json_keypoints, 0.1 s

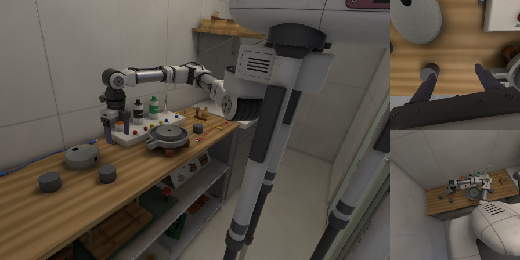R 654 162 931, 0 0 -100, 17 -98 0, 83. Base. Camera 29 607 1325, 47 -77 -43, -82 -56 10
{"arm": {"points": [654.5, 162.1, 1050.8, 645.4, 212.8, 930.7, 663.5, 110.9, 930.9]}, "base": [0.0, 0.0, 0.000]}

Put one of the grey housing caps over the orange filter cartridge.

{"arm": {"points": [623.0, 207.0, 1035.8, 611.6, 258.2, 916.1, 633.1, 157.0, 915.5]}}
